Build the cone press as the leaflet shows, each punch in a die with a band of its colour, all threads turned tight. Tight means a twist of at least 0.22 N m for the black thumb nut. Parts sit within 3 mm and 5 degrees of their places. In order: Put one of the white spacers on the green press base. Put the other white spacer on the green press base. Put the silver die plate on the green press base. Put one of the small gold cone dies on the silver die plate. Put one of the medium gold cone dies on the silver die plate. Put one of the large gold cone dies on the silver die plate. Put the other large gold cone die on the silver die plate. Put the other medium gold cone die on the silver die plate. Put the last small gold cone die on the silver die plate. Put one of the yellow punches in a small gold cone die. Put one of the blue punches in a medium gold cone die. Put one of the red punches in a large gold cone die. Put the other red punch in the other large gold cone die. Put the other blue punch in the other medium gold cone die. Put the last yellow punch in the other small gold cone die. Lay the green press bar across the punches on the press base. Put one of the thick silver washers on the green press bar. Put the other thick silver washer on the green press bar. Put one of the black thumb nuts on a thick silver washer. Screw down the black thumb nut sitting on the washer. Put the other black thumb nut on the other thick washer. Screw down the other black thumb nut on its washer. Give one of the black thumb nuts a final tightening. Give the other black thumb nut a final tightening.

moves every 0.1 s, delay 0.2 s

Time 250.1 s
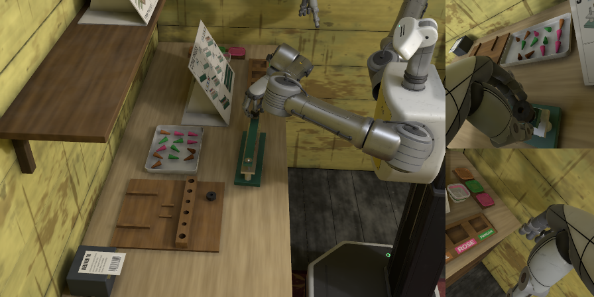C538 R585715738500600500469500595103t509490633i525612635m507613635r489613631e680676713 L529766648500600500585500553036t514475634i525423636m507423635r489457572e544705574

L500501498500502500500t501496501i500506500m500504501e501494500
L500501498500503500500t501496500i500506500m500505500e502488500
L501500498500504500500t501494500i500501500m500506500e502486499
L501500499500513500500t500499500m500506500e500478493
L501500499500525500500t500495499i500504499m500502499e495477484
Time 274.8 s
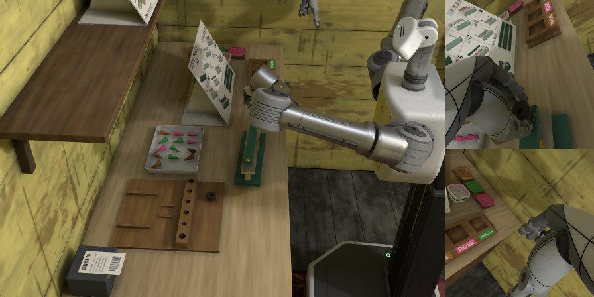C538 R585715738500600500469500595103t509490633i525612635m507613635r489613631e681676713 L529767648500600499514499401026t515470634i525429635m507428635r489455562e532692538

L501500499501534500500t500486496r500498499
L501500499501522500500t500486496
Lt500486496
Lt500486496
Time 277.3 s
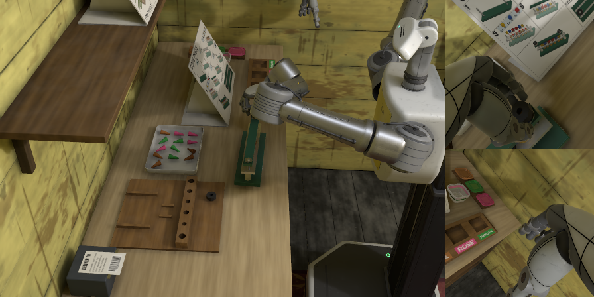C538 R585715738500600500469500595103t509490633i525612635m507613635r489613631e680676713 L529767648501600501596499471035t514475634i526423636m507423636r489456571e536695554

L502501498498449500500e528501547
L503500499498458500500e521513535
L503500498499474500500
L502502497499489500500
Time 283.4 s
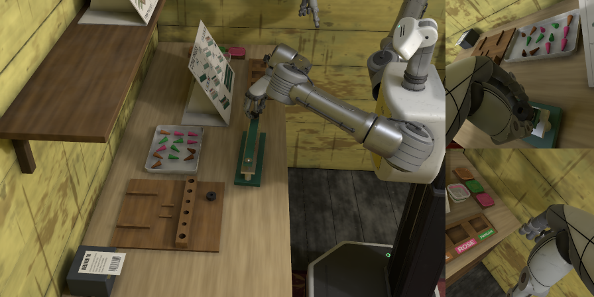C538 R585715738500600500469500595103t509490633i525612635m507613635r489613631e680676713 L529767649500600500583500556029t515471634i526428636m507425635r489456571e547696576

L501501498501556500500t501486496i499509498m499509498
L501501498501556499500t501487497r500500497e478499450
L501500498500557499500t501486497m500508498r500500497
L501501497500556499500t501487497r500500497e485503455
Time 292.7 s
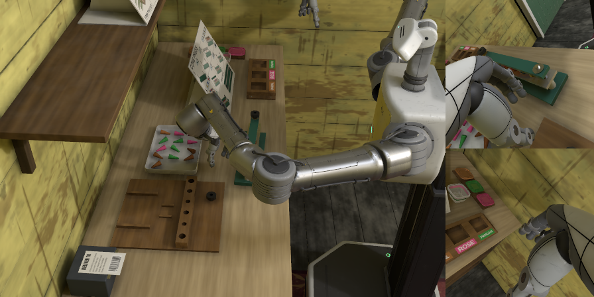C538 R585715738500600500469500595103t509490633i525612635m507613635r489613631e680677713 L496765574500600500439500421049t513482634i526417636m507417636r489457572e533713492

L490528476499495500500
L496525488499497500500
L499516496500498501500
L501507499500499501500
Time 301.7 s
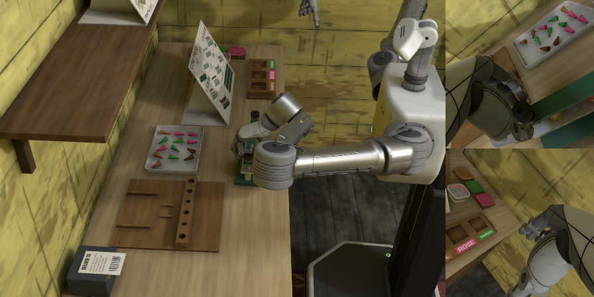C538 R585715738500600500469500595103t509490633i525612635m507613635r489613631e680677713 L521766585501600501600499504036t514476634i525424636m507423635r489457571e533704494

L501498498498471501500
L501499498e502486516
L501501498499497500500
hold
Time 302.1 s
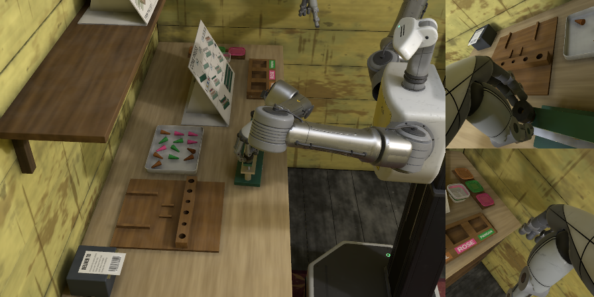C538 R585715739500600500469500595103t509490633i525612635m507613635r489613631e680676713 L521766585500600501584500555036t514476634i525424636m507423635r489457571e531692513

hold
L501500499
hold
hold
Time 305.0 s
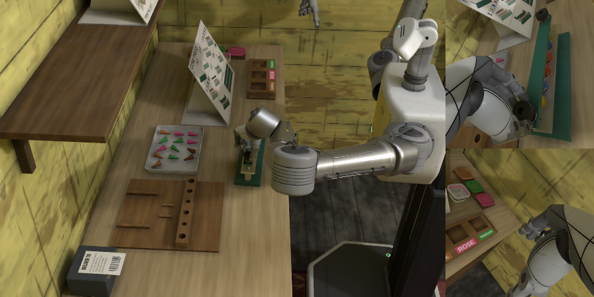C538 R585715738500600500469500595103t509490633i525612635m507613635r489613631e680676713 L521767584500600499537499407026t515470634i526429636m507428635r489456564e542692477

L500501498500536499500t500488497r500499498e488536504
L500501498499544499500t500488497r500498499
L501501498500552499500t500489497i498510497
L501501499500555499500t500490497
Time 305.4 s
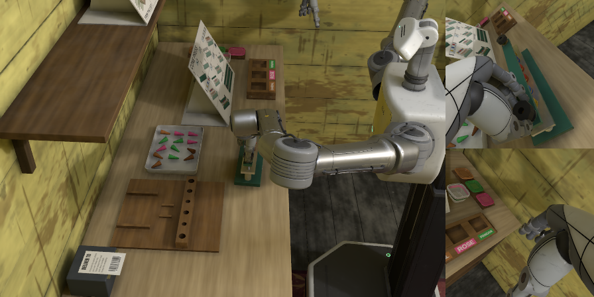C538 R585715738500600500469500595103t509490633i525612635m507613635r489613631e680677713 L521767584499600500485500401026t515470634i527428636m507428635r489455561e540694479

L501500499499556499500t500490497
L501500499499556499500t500489498e483513554
L501500499499557499500t500489498e487503556
L501500498499556500500t500489498e491498553
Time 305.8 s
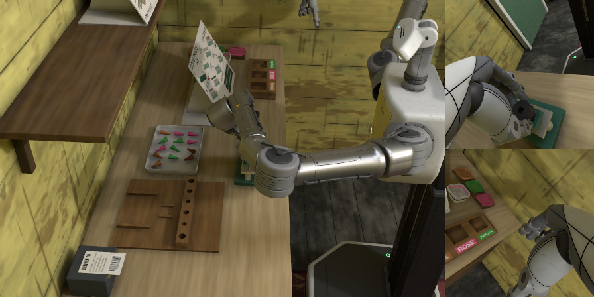C538 R585715738500600500469500595103t509490633i525612635m507613635r489613631e680677713 L520767584499600501420500440026t515470633i526428636m507428635r489453560e533707492

L501500498498556500500t500489497e495492551
L501501499498556500500t500489497m500507498e499476551
L500500500498556501500t500488497e505458548
L500500499499556501500t500488497e509453542
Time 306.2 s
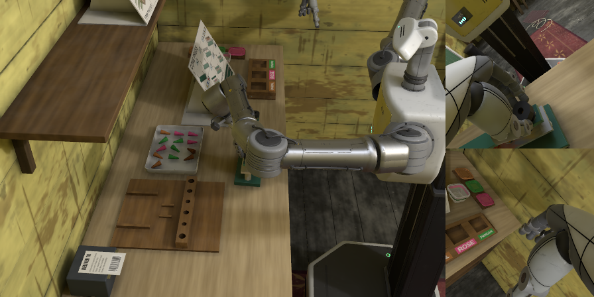C538 R585715738500600500469500595103t509490633i525612635m507613635r489613631e680676713 L521767584500600501404500528026t515470634i526429635m507428635r489453560e528705518

L501500499499553500500t500488497e511460532
L501500499499547500500t500488497e509472521
L500500499500537500500t500488497
L500500499500520500500t500488497i498509498
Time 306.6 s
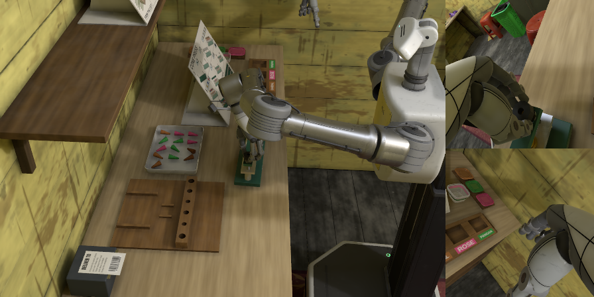C538 R585715738500600500469500595103t509490633i525612635m507613635r489613631e680676713 L521767584500600501444500583026t515470634i526429635m507428635r489453560e531691529

L501500499500507501500t500488497
Lt500487497
Lt500487497
Lt500491498i499506499m500504499
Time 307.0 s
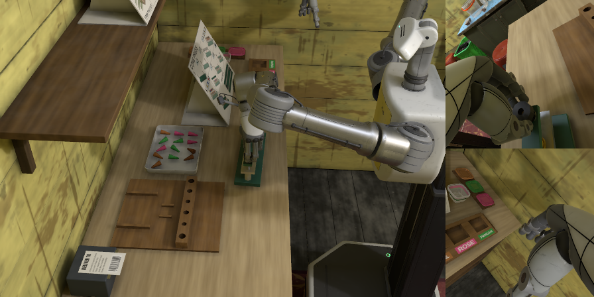C538 R585715738500600500469500595103t509490633i525612635m507613635r489613631e680676713 L521767584500600500477500597026t515471634i526429636m507429635r489453560e532688531

L500501499500500500500t500497500i500502500m500501500
L500501499500501500500t500501500i500499500m500499500
L501501499500500500500
L501501499500496500500t500501500m500499500
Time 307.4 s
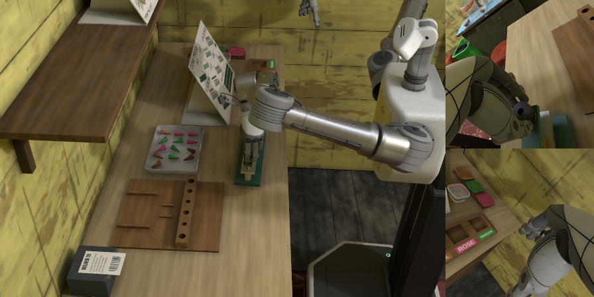C538 R585715738500600500469500595103t509490633i525612635m507613635r489613631e680676713 L521767584500600500478500597027t515472634i526429636m507428636r489453560e532688531

L501501499501483500500i500499500e501498502
L501501499501470500500t500503500i500496500m500497500
L501500499500458500500m500496499
L501500498500451500500m500497500r500501501e499500491
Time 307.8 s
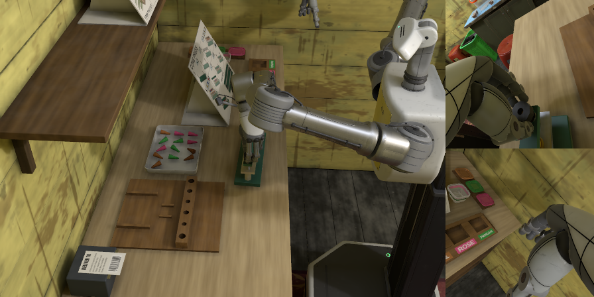C538 R585715738500600500469500595103t509490633i525612635m507613635r489613631e680676713 L520767584500600500463500593030t515473634i526427636m507426636r489453560e532688531

L501501498500448500500i500498500m500499500r500502505
L501500498501448500500r500503507e499497478
L501500498501448499500r500503507
L501500498501448499500r500501505
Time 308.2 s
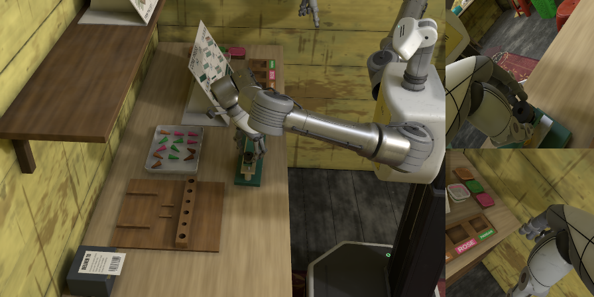C538 R585715738500600500469500595103t509490633i525612635m507613635r489613631e680676713 L521767584499600499411500546036t514475634i526423636m507423635r489455563e532688527

L501501498501447500500i500501499r500500504
L501500498501447500500e505504449
L502500498501448500500
L502500498501447500500
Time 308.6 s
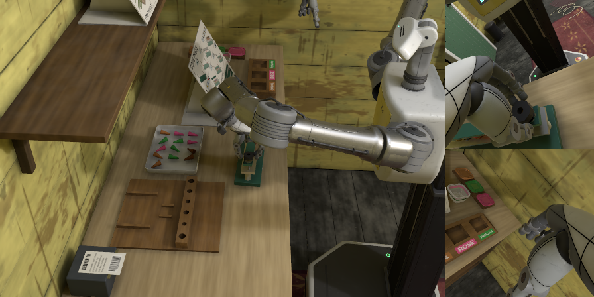C538 R585715738500600500469500595103t509490633i525612635m507613635r489613631e681676713 L520767584499600499404499472036t514475634i526423635m507423635r489456570e532687512

L502500499501447500500e519470467
L502500499502449500500e522458481
L502500499502456501500
L502500499501466501500
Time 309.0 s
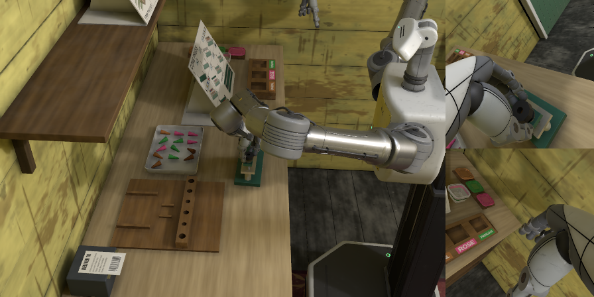C538 R585715738500600500469500595103t509490633i525612635m507613635r489613631e681676713 L521767584501600499458499409036t514475634i526424635m507423635r489456571e540677494

L501500499501480501500
hold
L501501498
hold
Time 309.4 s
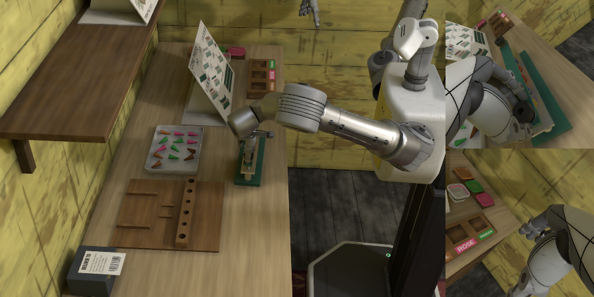C538 R585715738500600500469500595103t509490633i525612635m507613635r489613631e680676713 L521767584500600500490500401036t514475634i526424635m507423635r489456571e545665497

Lt500498500i500501500m500502500
L502500500500501500500t501495500i500504500m500505500
L502500500500503500500m500505500
L501500499500504500500t501496500i500504500m500505500
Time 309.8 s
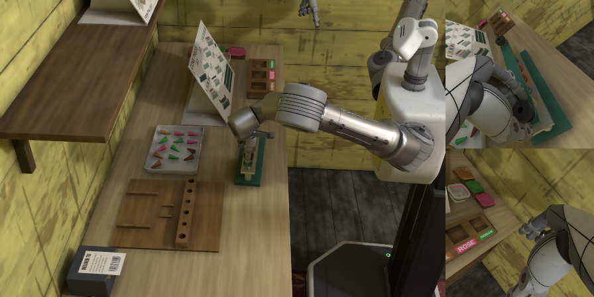C538 R585715738500600500469500595103t509490633i525612635m507613635r489613631e680676713 L521767584500600500489500401034t514475634i526424635m507424635r489456571e546664497

L501501499500507500500t500501500i500504501m500506500
L501501499500520500500t500501500m500501500e488530489
L501501499500534500500i500505500m500500499e481544492
L500501498500547499500t501495499i499502499m500503499e477549505
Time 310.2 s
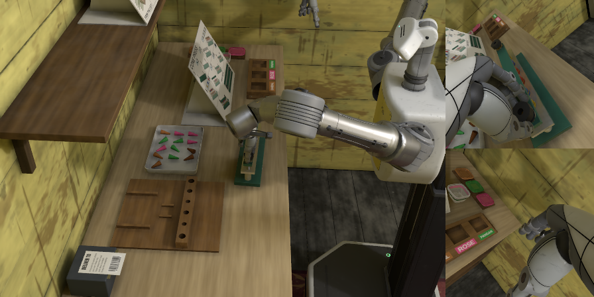C538 R585715738500600500469500595103t509490633i525612635m507613635r489613631e680676713 L521766584499600500474499403029t515474634i526429636m507429636r489456571e543671494

L500501499500555499500t501489498i499505498m500506498r500500498e476544524
L500501499500559499500t501485496i499508497m500509497r500500497e479535538
L501501499500560500500t501486497m500509497e483524548
L501501500500559500500t501486497i499509498r500500497
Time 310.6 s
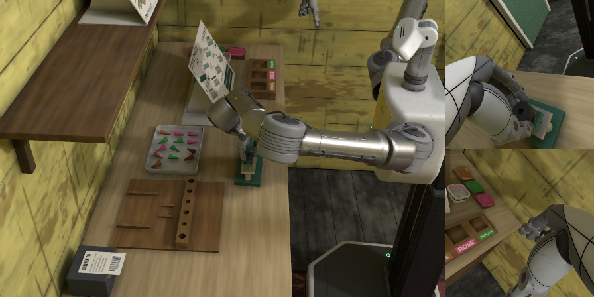C538 R585715738500600500469500595103t509490633i525612635m507613635r489613631e680676713 L521767584500600500421500439026t515471634i526429636m507429636r489456570e536686497

L501501500499559500500t501487497r500500497e493511550
L501501499499560501500t501486496i498508498
L501501500499560502500t501486497r500499497e499501542
L501501500499559502500t501486496r500499497e504486537
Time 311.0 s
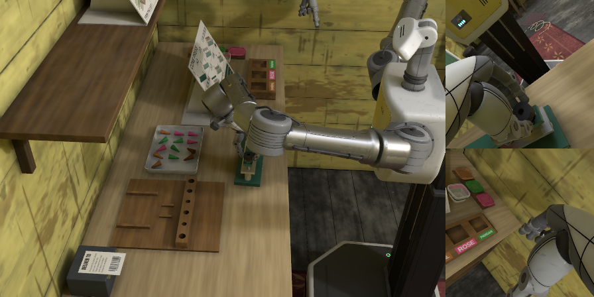C538 R585715738500600500469500595103t509490633i525612635m507613635r489613631e680676713 L521767584501600502402500521025t515471634i526430636m507430636r489456566e530695515

L501501500499558501500t501486497e508475533
L501500500499551501500t501486497r500499497e508477523
L502500500499540502500t501486497
L502501500499522502500t501486497r500499498
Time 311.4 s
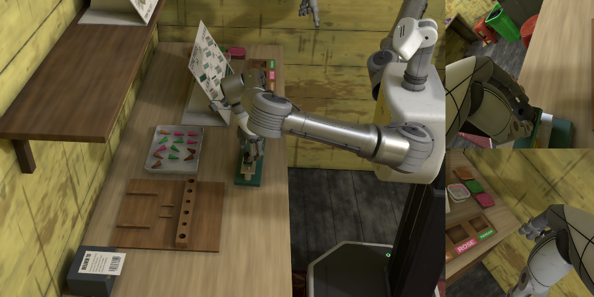C538 R585715738500600500469500595103t509490633i525612635m507613635r489613631e680676713 L521767584501600501451500587025t515471634i526430636m507430636r489455563e531691528

L502501500500508501500t501486497r500499499
Lt500486497
Lt500486497
Lt500490498i499506499m500506498
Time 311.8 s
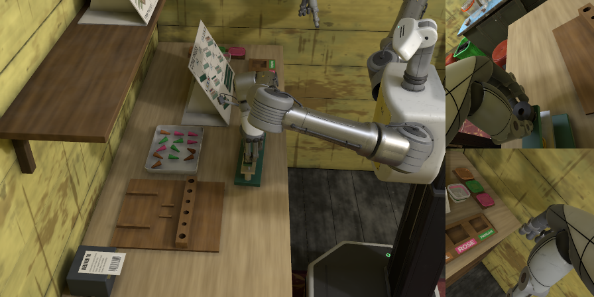C538 R585715738500600500469500595103t509490633i525612635m507613635r489613631e680677713 L521767584501600500477500597025t515471634i526430636m507430636r489454561e532688531

L502501500500501501500t500497499i500502499m500502499
Lt500501500i500499500m500499500
hold
L501501500500497500500t500501500i500499500m500499500
L501501499500484500500t500501500e501497503
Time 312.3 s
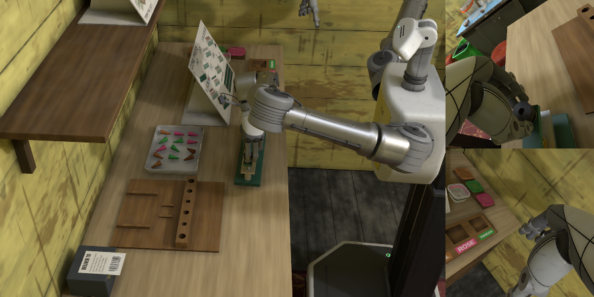C538 R585715738500600500469500595103t509490633i525612635m507613635r489613631e680677713 L521767584500600500478500597028t515472634i526428636m507428636r489453560e532688531

L500501498500470501500t499503500i500497500m500497500
L500500498500459501500t499504500i499495500m500495500r500502504
L500501498501452500500i500496500r500503507e499501490
L501501497501448500500t500501500r500503507
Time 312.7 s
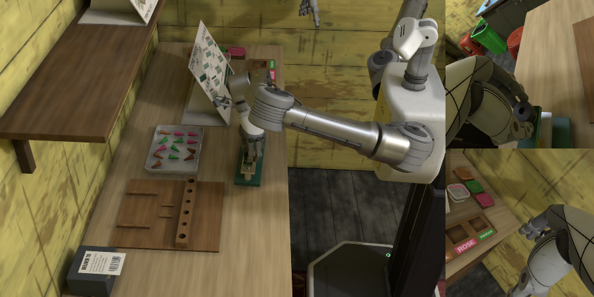C538 R585715738500600500469500595103t509490633i525612635m507613635r489613631e680676713 L521767585500600500450500587032t514474634i526426636m507427636r489454560e532688531

L501500497500448500500r500501506e500496478
L501500498500448499500t500499500r500500504
L500499498501447500500i500501500
L500500498501447500500r500500502e502502455
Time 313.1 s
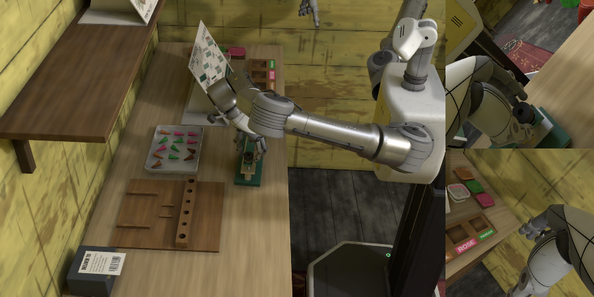C538 R585715738500600500469500595103t509490633i525612635m507613635r489613631e680676713 L521767584500600499402500520037t514476634i526423636m507423636r489457569e532687521

L501500497501448500500e504506449
L501501498501448500500
L501500498501447500500e515483458
L502500499501448500500e519470468
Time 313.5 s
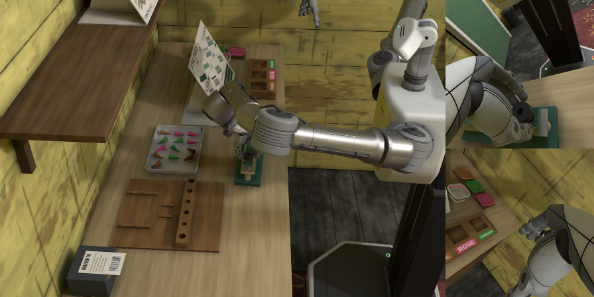C538 R585715738500600500469500595103t509490633i525612635m507613635r489613631e681676713 L521767584500600499411499455036t514475634i526424636m507423636r489457571e533688506

L502500499502449501500e522459480
L502500499502456501500
L502500499501466501500e521454510
L502500499501481500500
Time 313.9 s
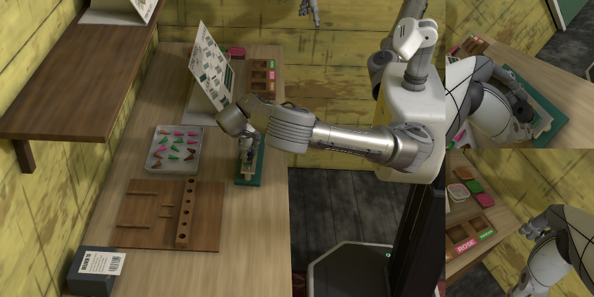C538 R585715738500600500469500595103t509490633i525612635m507613635r489613631e681676713 L521767584500600499466499406036t514475634i526424636m507423636r489457571e540677494

hold
hold
hold
L501500498500501501500t500497500i500504500m500503500
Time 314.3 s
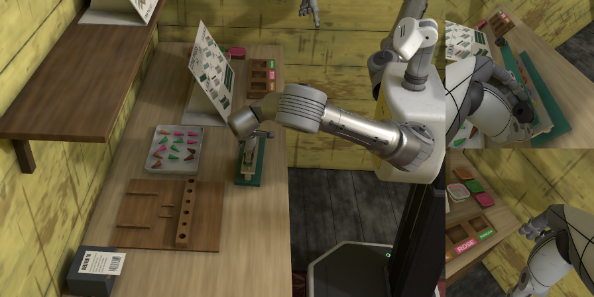C538 R585715738500600500469500595103t509490633i525612635m507613635r489613631e680676713 L521767584501600500489500401036t514475634i526424636m507423636r489457571e546665496

L501500499500502501500t501495500i500507500m500506500
L501501500500504501500t501495500
L500501500500507501500t501495500i500507499m500506499
L500501499500518500500t500498499i499503499m500502499e488527491
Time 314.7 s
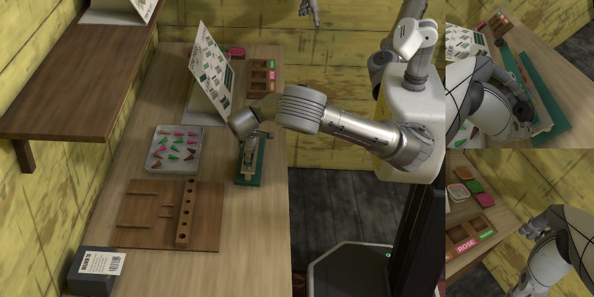C538 R585715738500600500469500595103t509490633i525612635m507613635r489613631e680676713 L521767584500600500487500401029t515472634i526428636m507426636r489457571e546665496

L500501498500532500500t501492498i499504499m500504498r500500498
L500502498500546500500t501486496i499506498m500506497r500500497e477548504
L500501499499555500500t501485496i499508498m500507497
L500501500499559499500t501487497r500500497e478536539
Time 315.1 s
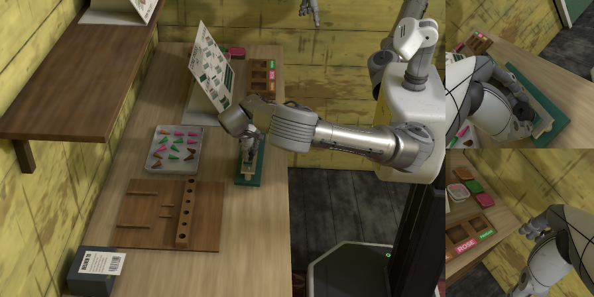C538 R585715738500600500469500595103t509490633i525612635m507613635r489613631e680676713 L521767584499600500446499416026t515470634i526429636m507428635r489457570e539681493

L500501500499560499500t501487497m499508498r500500497e483525548
L501501500500560500500t501487497r500500497
L501501500499560500500t501487497r500499497e492513550
L501501500499560500500t501487497r500499497e496506548
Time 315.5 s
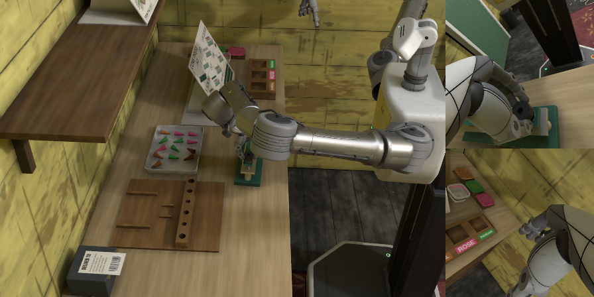C538 R585715738500600500469500595103t509490633i525612635m507613635r489613631e680676713 L521767584499600501401499486025t515470634i526430636m506428636r489457566e531693510

L501501500499560500500t501486497r500499497
L502501500499560501500t501486497r500499497e503491536
L502501500499559501500t501486497e506481531
L502501500498552501500t501486496r500499498e509474525
